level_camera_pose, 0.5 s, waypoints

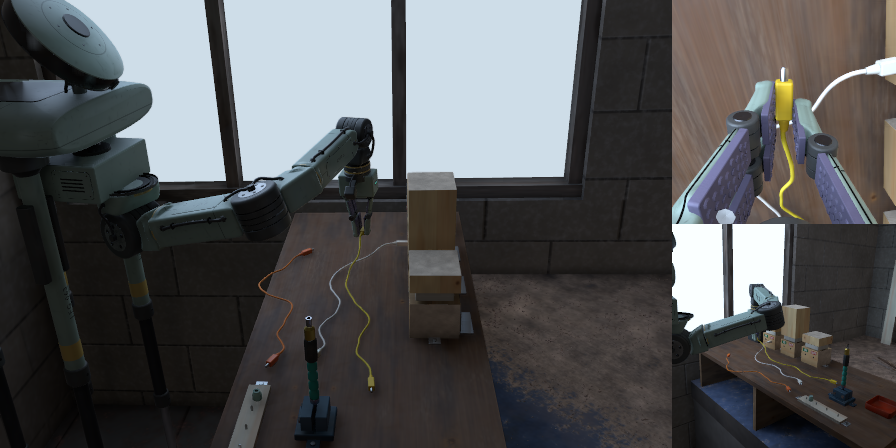R 34 675 1478, 5 100 4, 96 -3 -28, 11. Base. Camera 768, -2 41 91, 100 5 0
R508669620505600504596497472011 B500500500

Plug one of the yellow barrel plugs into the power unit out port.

R512669644506600503564498423000
